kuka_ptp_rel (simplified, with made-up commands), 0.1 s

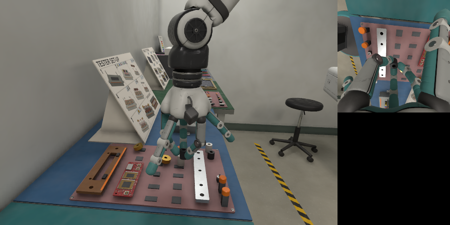R joints -36 36 103 0 41 66, 490 314 87, 0 0 -100, 86 -51 0, 16, tips 0 -14 147, 109 -36 132, 9 14 148, -10 14 149, -112 -37 129. Torso joints 694. Camera 357 720 322, 37 -87 -32, -92 -40 2

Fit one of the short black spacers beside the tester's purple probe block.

PTP_REL {A1 2.84, A2 -1.16, A3 1.29, A4 0.01, A5 -0.16, A6 -3.69}
GRIP(1.6)
